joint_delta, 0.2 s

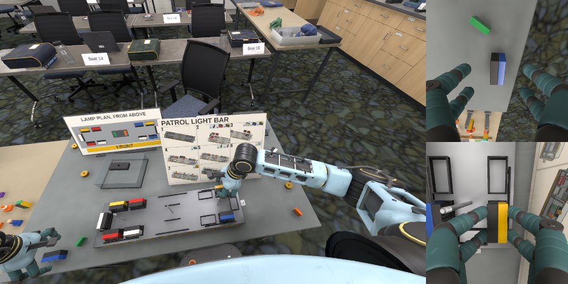R joints 36 44 -68 116 56 -76 63, 352 -83 924, -1 26 -97, 100 1 0, 20, tips 19 -18 130, 19 19 131, -19 19 130, -19 -18 130. L joints 64 111 -108 120 -114 51 -156, 225 508 926, -1 13 -99, -100 -9 0, 66, tips 19 41 131, 19 -41 131, -19 -41 131, -19 41 131. Torso joints 840. Base. Camera 126 -9 1533, 60 -9 -79, -15 -99 0

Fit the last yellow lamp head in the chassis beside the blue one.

R500501501501501500500485t500511496i500482493m500484494r500516494 L491494492473500474460500t500500500i500500500m500500500r500500500 B500500500
